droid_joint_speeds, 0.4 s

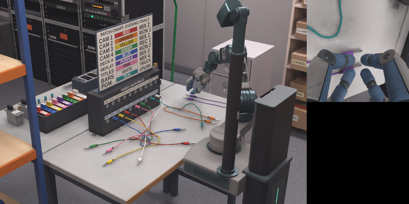R joints 85 -39 45 76 -35 36 12, 558 -443 920, 52 12 -84, 74 -56 38, 22, tips 0 -20 157, 20 0 158, 0 20 157, -20 0 157. Torso joints 578. Base. Camera -863 1605 2016, 58 -69 -43, -77 -64 0

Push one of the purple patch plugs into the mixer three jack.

[0.03, -0.02, 0.15, 0.10, 0.02, -0.28, -0.12, 0.86, 0.000, 0.000, 0.000, 0.000, 0.000, 0.000, 0.000, 0.000, 0.000, 0.000, 0.000, 0.000, 0.000, 0.000, 0.000, 0.000]
